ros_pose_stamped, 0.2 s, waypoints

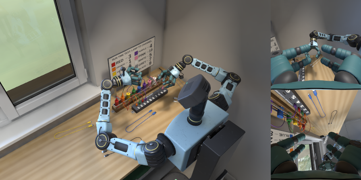R 463 -211 265, 21 75 -63, -92 37 13, 53, tips 19 -32 117, 19 38 123, -19 37 122, -19 -38 123. L 478 -37 437, -23 -97 3, -97 23 0, 23, tips 19 19 109, 19 -20 109, -19 -19 109, -19 20 109. Base. Camera -286 624 1294, 56 -44 -70, -64 -77 -2
right_pose: {position: {x: 0.4631, y: -0.2112, z: 0.2652}, orientation: {x: -0.484, y: 0.764, z: 0.287, w: 0.317}}
right_gripper: {position: 0.0533}
right_thumb: {thumb_x: 0.0187, thumb_y: -0.0316, thumb_z: 0.1165}
right_index: {index_x: 0.0186, index_y: 0.0379, index_z: 0.1232}
right_middle: {middle_x: -0.0186, middle_y: 0.0368, middle_z: 0.1219}
right_ring: {ring_x: -0.0186, ring_y: -0.0381, ring_z: 0.1233}
left_pose: {position: {x: 0.4783, y: -0.0368, z: 0.4374}, orientation: {x: 0.432, y: -0.545, z: 0.445, w: 0.565}}
left_gripper: {position: 0.0226}
left_thumb: {thumb_x: 0.0186, thumb_y: 0.0192, thumb_z: 0.1091}
left_index: {index_x: 0.0186, index_y: -0.0196, index_z: 0.1091}
left_middle: {middle_x: -0.0186, middle_y: -0.0192, middle_z: 0.1090}
left_ring: {ring_x: -0.0186, ring_y: 0.0196, ring_z: 0.1091}
base: {forward: 0.0000, left: 0.0000, turn_left: 0.000}

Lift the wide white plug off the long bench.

right_pose: {position: {x: 0.4611, y: -0.2725, z: 0.1974}, orientation: {x: -0.443, y: 0.857, z: 0.186, w: 0.186}}
right_gripper: {position: 0.0353}
right_thumb: {thumb_x: 0.0185, thumb_y: -0.0234, thumb_z: 0.1094}
right_index: {index_x: 0.0186, index_y: 0.0262, index_z: 0.1102}
right_middle: {middle_x: -0.0186, middle_y: 0.0258, middle_z: 0.1099}
right_ring: {ring_x: -0.0186, ring_y: -0.0265, ring_z: 0.1102}
left_pose: {position: {x: 0.4783, y: -0.0369, z: 0.4374}, orientation: {x: 0.432, y: -0.544, z: 0.445, w: 0.565}}
left_gripper: {position: 0.0221}
left_thumb: {thumb_x: 0.0186, thumb_y: 0.0192, thumb_z: 0.1090}
left_index: {index_x: 0.0186, index_y: -0.0191, index_z: 0.1090}
left_middle: {middle_x: -0.0186, middle_y: -0.0189, middle_z: 0.1091}
left_ring: {ring_x: -0.0186, ring_y: 0.0192, ring_z: 0.1089}
base: {forward: 0.0001, left: 0.0001, turn_left: 0.000}
